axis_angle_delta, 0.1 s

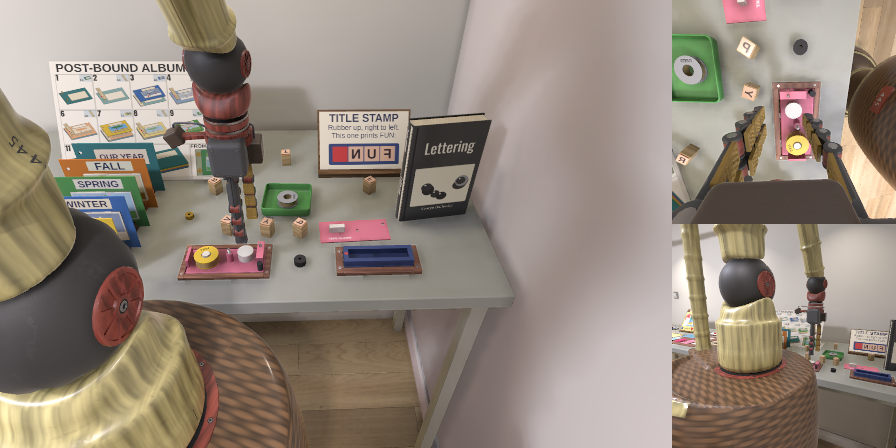R 394 74 81, 0 1 -100, -92 -38 -1, 51. Base. Camera -81 -252 567, 71 23 -66, 32 -95 2

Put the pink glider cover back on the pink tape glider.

position: 3.8 -4.4 -0.1; rotation: -0.88 0.07 0.47 0.9; gripper: 3.5
base: 0.0 0.0 0.0
